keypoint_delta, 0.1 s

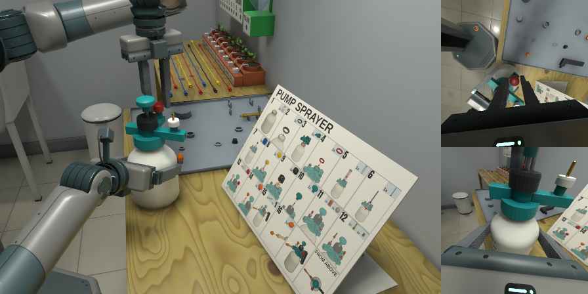R -167 500 755, 28 42 86, 95 0 -31, 117. L -151 364 811, 0 100 0, 83 0 56, 33. Base. Camera 593, 0 51 86, 100 0 0

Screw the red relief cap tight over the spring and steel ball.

R500500500509500497491500503 L500500500473500521529500479 B500500500
